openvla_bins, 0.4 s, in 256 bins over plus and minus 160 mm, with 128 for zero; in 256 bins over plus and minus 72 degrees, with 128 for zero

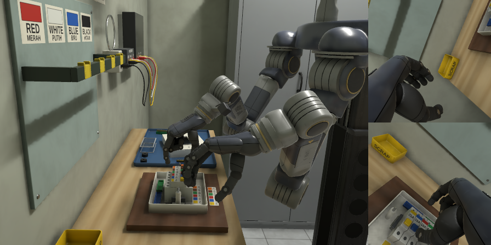R -15 107 877, -11 98 19, -98 -7 -19, 32, tips 16 14 124, 15 78 125, 7 45 64, -10 42 57, -22 42 51. L 43 130 613, -44 90 -4, 84 39 -38, 46, tips 15 -16 124, 21 -77 125, 4 -78 125, -12 -78 122, -27 -80 109. Base. Camera 483, 2 -96 -26

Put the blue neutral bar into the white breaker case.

131 101 158 120 81 143 135 128 123 128 128 133 128 128 128 132 128 128 132 128 128 130 128 128 128 128 128 128 123 128 128 128 128 128 128 128 128 128 128 128 128 128 128 128 128 128 128
